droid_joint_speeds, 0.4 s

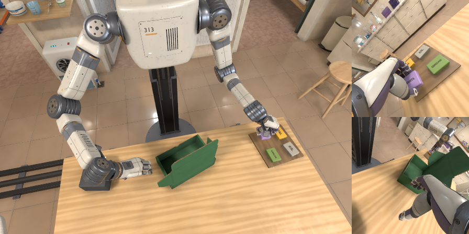R joints 37 41 -45 84 89 -84 -83, 483 -207 932, 0 0 -100, -32 95 0, 89, tips 15 -5 124, 21 99 125, 4 99 125, -12 99 122, -28 98 106. L joints -4 16 6 107 -21 -98 77, 403 437 884, 0 0 -100, -7 -100 0, 43, tips 16 -17 124, 21 -75 126, 4 -75 125, -13 -75 122, -28 -72 109. Torso joints 847. Base. Camera 804 -64 1762, -56 8 -82, 19 98 -4

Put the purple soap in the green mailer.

[0.01, -0.01, 0.00, -0.02, 0.00, 0.00, -0.01, 0.07, 0.000, 0.000, 0.000, 0.000, 0.000, 0.000, 0.000, 0.000, 0.000, 0.000, 0.000, 0.000, 0.000, 0.000, 0.000, -0.50, 0.21, -0.33, 0.73, 0.25, 0.28, -0.53, 0.70, 0.000, 0.000, 0.000, 0.000, 0.000, 0.000, 0.000, 0.000, 0.000, 0.000, 0.000, 0.000, 0.000, 0.000, 0.000, 0.000, 0.000, 0.000, 0.000]
